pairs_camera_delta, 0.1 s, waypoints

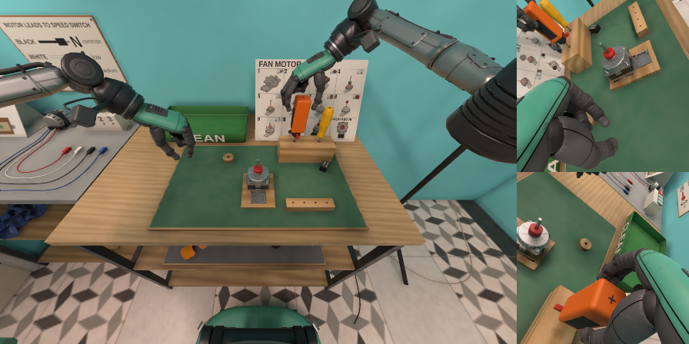R 127 -196 508, 0 68 74, -100 -1 1, 60, tips 15 10 124, 24 84 125, 6 85 125, -9 40 66, -21 39 60. L -199 -46 450, 0 67 74, -97 19 -17, 7, tips 15 -31 125, 16 -62 126, 7 -44 74, -10 -40 66, -22 -39 60. Base. Head 0 39. Camera 455, 0 -68 -74

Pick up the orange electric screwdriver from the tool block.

R: position x=+0 y=+7 z=+9 rotation rx=+0.1 ry=+0.8 rz=+0.4 grip=-1 thumb thumb_x=+0 thumb_y=+1 thumb_z=+0 index index_x=+0 index_y=-1 index_z=+0 middle middle_x=+0 middle_y=-2 middle_z=+0 ring ring_x=+0 ring_y=+0 ring_z=-1 little little_x=+0 little_y=+0 little_z=+0 | L: position x=+0 y=+0 z=-1 grip=+1 thumb thumb_x=+0 thumb_y=+1 thumb_z=+0 index index_x=+0 index_y=+0 index_z=+0 middle middle_x=+0 middle_y=+0 middle_z=-1 ring ring_x=+0 ring_y=+0 ring_z=+0 little little_x=+0 little_y=+0 little_z=+0 | base forward=+0 left=+0 turn_left=+0.0 | head pan=-0.2 tilt=+0.0
